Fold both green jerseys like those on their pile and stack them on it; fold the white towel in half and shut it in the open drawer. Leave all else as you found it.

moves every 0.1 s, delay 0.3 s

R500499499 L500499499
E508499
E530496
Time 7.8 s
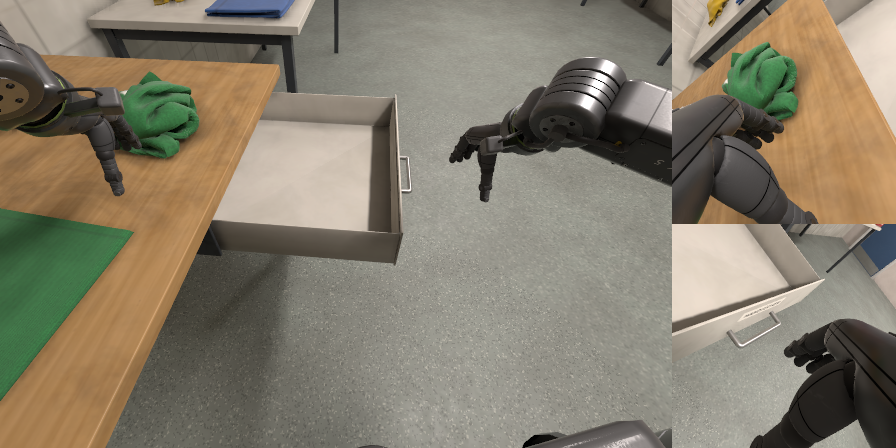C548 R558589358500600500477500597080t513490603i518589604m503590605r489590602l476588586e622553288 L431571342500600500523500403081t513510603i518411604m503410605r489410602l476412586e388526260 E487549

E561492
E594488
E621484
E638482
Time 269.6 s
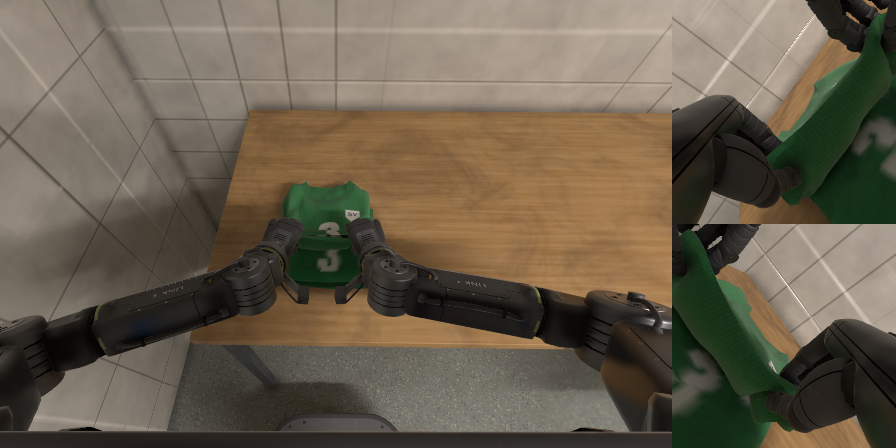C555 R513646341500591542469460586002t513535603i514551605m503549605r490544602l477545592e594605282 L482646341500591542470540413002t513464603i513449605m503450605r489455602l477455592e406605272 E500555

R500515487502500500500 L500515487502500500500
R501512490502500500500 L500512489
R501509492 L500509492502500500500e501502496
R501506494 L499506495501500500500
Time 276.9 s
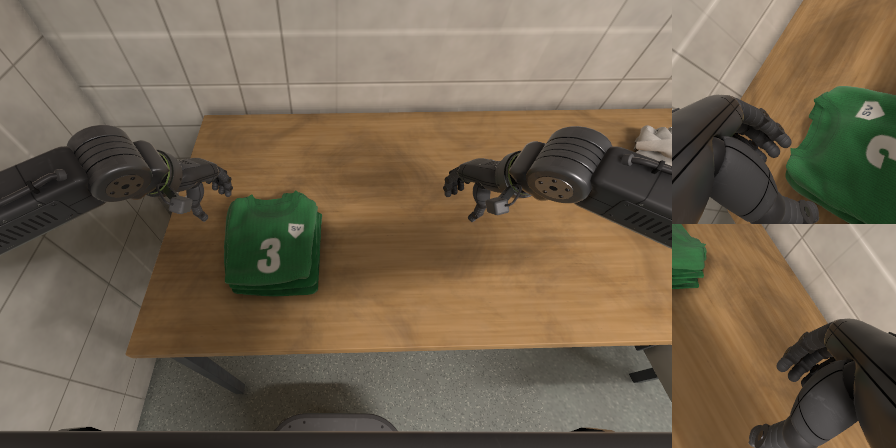C555 R559615345500600500457500590049t512509605i518570605m503570605r489571602l476573592e629568273 L449615344500600500459500409049t512491605i518430605m503430605r489429602l477427592e388571273 E500555

B508433486
B509432486
B509432486
B508432486
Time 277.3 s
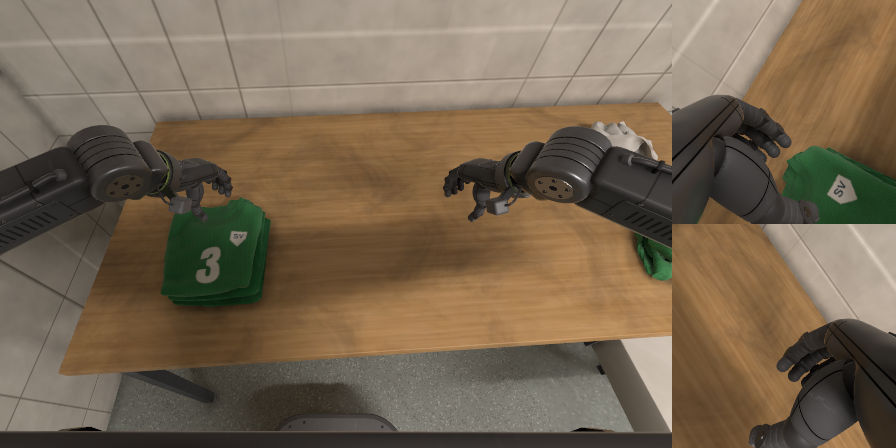C555 R559615345500600500457500590049t512509605i518570605m503570605r489571602l476573592e629568272 L449615344500600500459499409049t512491605i518430605m503430605r489429602l477427592e388571273 E500555

B508433486
B509435487
B508437488
B507440488
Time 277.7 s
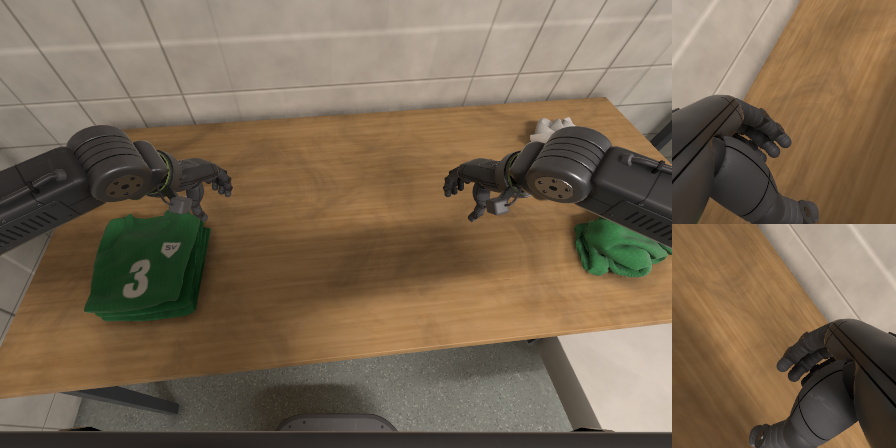C555 R559615345500600500457500590049t512509605i518570605m503570605r489571602l476573592e629568272 L449615344500600500459499409049t512491605i518430605m503430605r489429602l477427592e387571272 E500555

B507444488
B507448489
B506452491
B506458492
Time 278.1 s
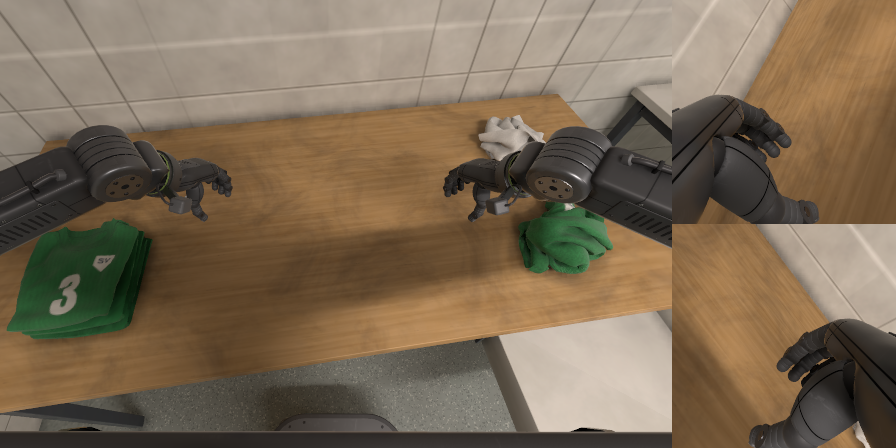C555 R559615345500600500457500590049t512509605i518570605m503570605r489571602l476573592e627568272 L448615344499600500459499409049t512491605i518430605m503430605r489429602l477427592e386571272 E500555

B505464492
B504470493
B503476495
B502482497
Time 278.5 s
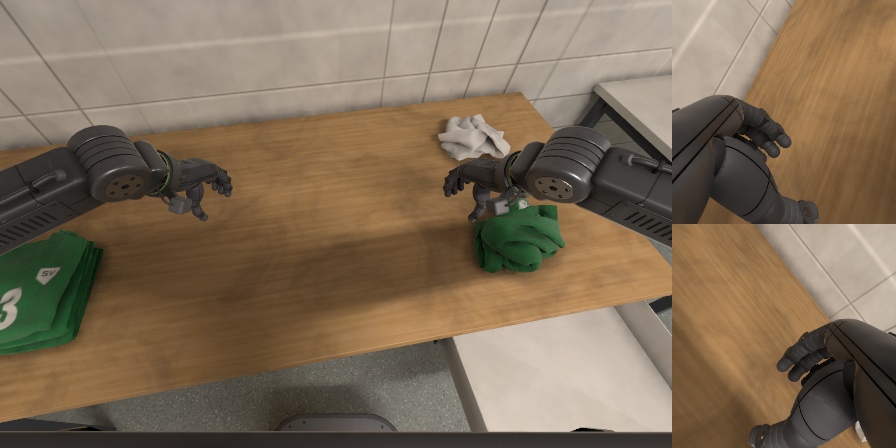C555 R558615345500600500457500590049t512509605i518570605m503570605r489571602l476573592e626568273 L448615344499600500459499409049t512491605i518430605m503430605r489429602l477427592e385571272 E500555

B501489498
B501495499
hold
hold
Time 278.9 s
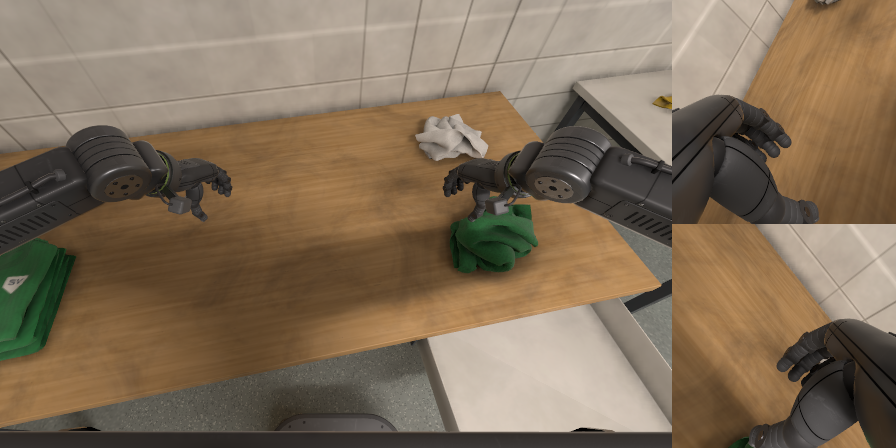C555 R558615345500600500457500590049t512509605i518570605m503570605r489571602l476573592e624568273 L448615344499600500459499409049t512491605i518430605m503430605r489429602l477427592e383571271 E500555

hold
hold
hold
E491500
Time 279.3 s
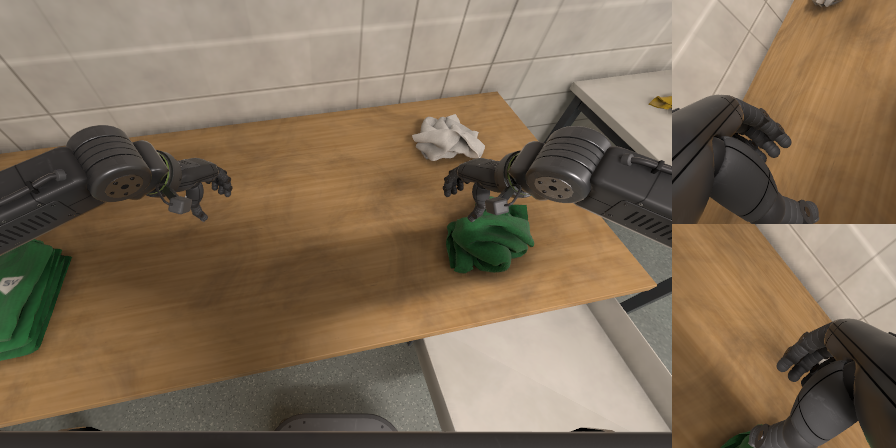C555 R559615345500600500457500590049t512509605i518570605m503570605r489571602l476573592e625568273 L449615344500600500459499409049t512491605i518430605m503430605r489429602l477427592e384571271 E500555

E467500
E438500
E416500
E415500
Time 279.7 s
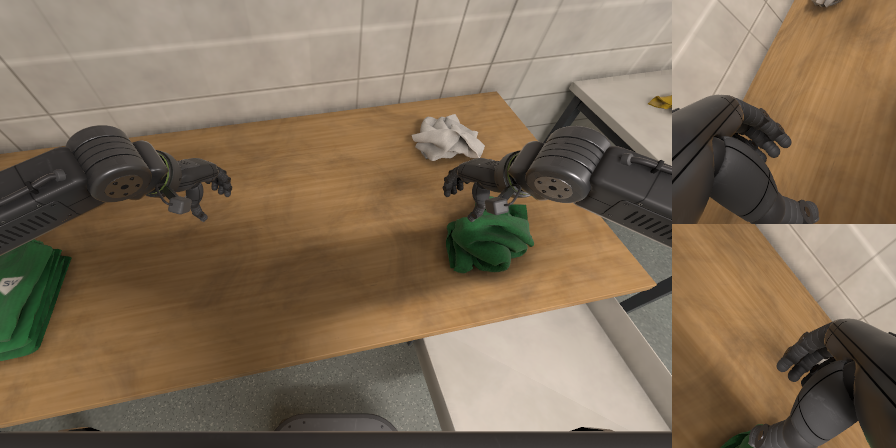C555 R558615345500600500456500590049t512509605i518570605m503570605r489571602l476573592e624568274 L448615344500600500459499409049t512491605i518430605m503430605r489429602l477427592e383571271 E500555

E436500
hold
hold
hold
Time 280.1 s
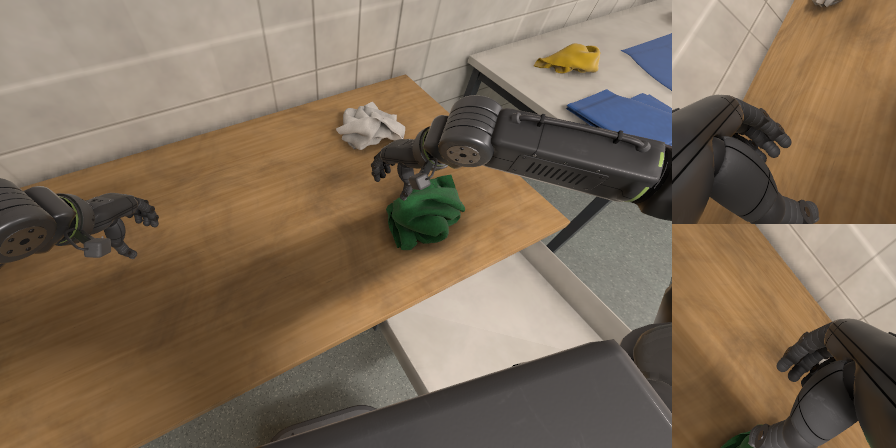C555 R523615356500600500432500573049t512509605i518570605m503570605r489571602l476573592e608568308 L418615322500600500489499401049t512491605i518430605m503430605r489429602l477427592e379571233 E482555

hold
hold
hold
hold
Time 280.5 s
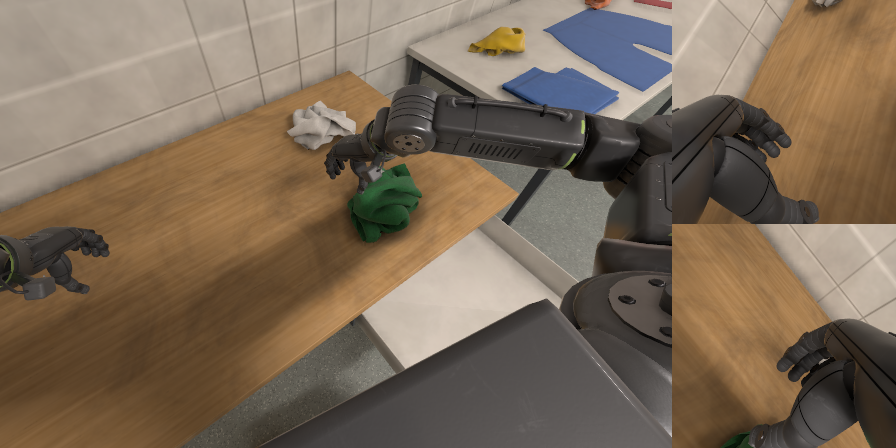C555 R508615358500600500423500564049t512509605i518570605m503570605r489571602l476573592e598568320 L408615311500600499501499400049t512491605i518430605m503430605r489429602l477427592e380571217 E475555

E490493
E466475
E433451
E401427
E379410
E371404
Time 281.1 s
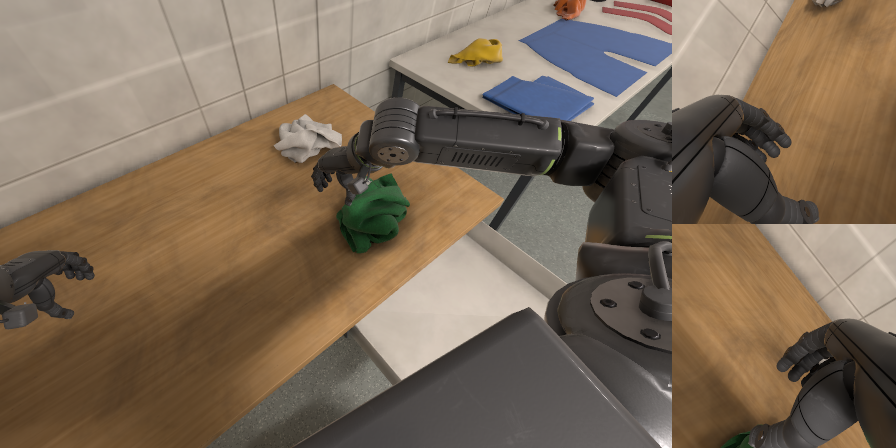C549 R493616356500600500416500554049t512509605i518570605m503570605r489571602l476573592e587569330 L400616297500600499513499401049t512491605i518430605m503430605r489429602l477427592e383572201 E468550

E379410
E402428
E437454
hold
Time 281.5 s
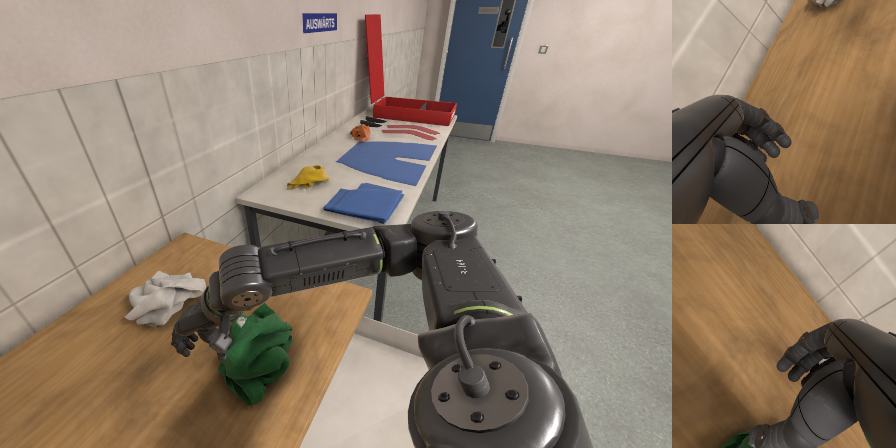C530 R439622335500600500400500510049t512509605i518570605m503570605r489571602l476573592e535575355 L383622240500600499557499418049t512491605i518430605m503430605r489429602l477427592e412578147 E441530

hold
hold
hold
hold
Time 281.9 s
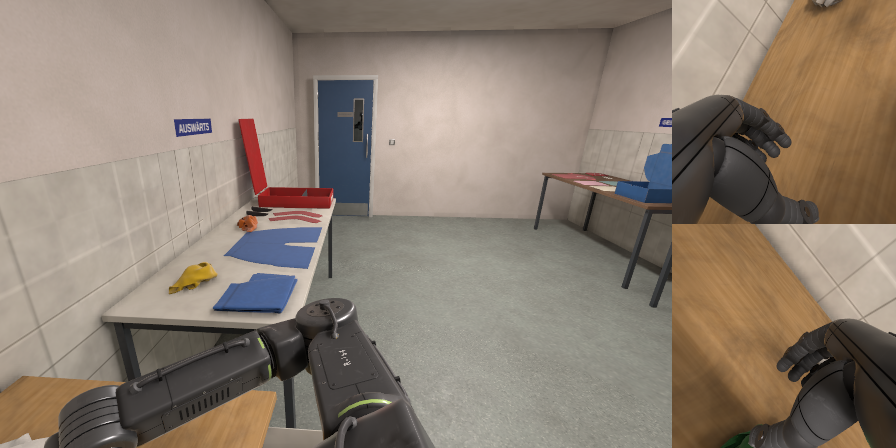C518 R413626312500600500402500482049t512509605i518570605m503570605r489571602l476573592e500579357 L386626205500600499577499437049t512491605i518430605m503430605r489429602l477427592e439582124 E425518

hold
E501500
E514510
E541529
E575553
E605574
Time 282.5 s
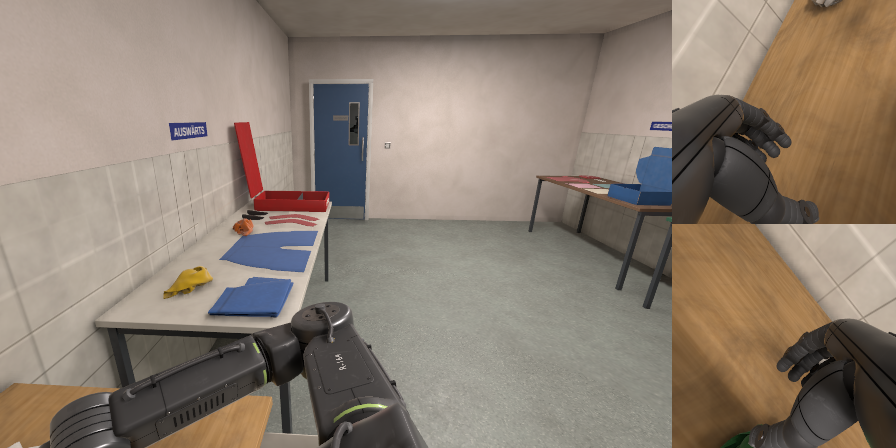C518 R414626313500600500402500482049t512509605i518570605m503570605r489571602l476573592e500579357 L386626206500600499577499436049t512491605i518430605m503430605r489429602l477427592e439582125 E426519

E621586
E621586
E603574
E571550
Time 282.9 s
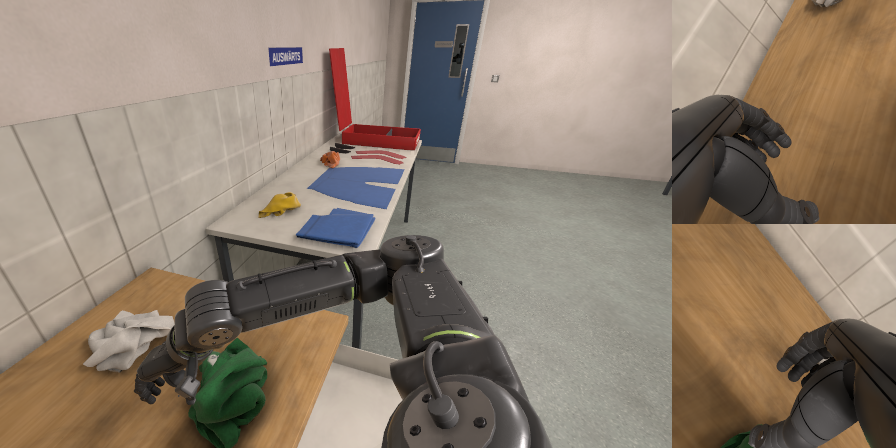C534 R452621342500600500402500521049t512509605i518570605m503570605r489571602l476573592e549574351 L385621255500600499547499412049t512491605i518430605m503430605r489429602l477427592e403577159 E448534

hold
hold
hold
hold
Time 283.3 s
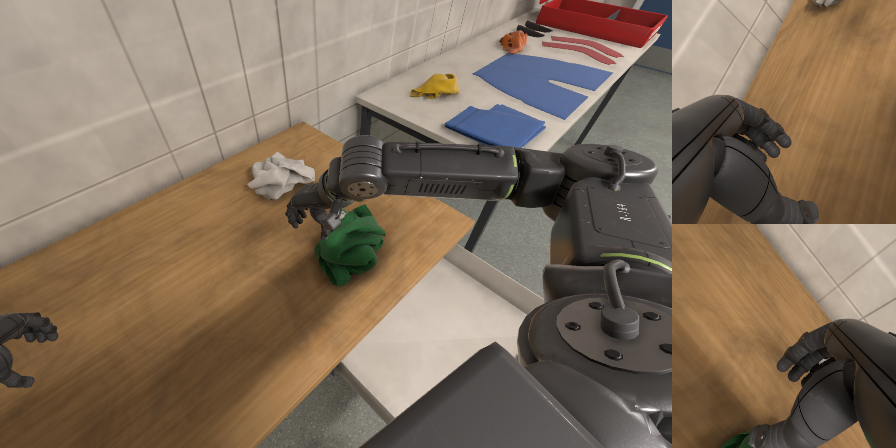C548 R493617356500600500416500554049t512509605i518570605m503570605r489571602l476573592e587569330 L400617297500600499513499401049t512491605i518430605m503430605r489429602l477427592e383573201 E468549

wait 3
R503501503500502500500t500499500i500501500m500501500r500501500
R505502507500505500500t500498500l501501500
R509504513500508500500
R511505517500511500500t500498500i500502500m500502500r500502500l500501500
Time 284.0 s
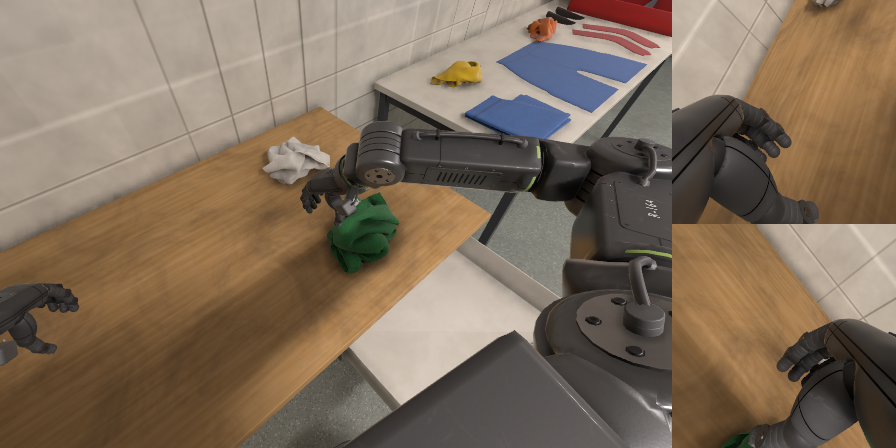C549 R497617357500600500418500557049t512509605i518570605m503570605r489571602l476573592e590569327 L402616301500600499510499400049t512491605i518430605m503430605r489429602l477427592e382572205 E470550

R514507521500514500500
R516508524500516500500t500498500i500502500m500502500r500502500l500501500
R517508526501517500500
R517508526501517500500t500498500i500502500m500502500r500502500l500502499
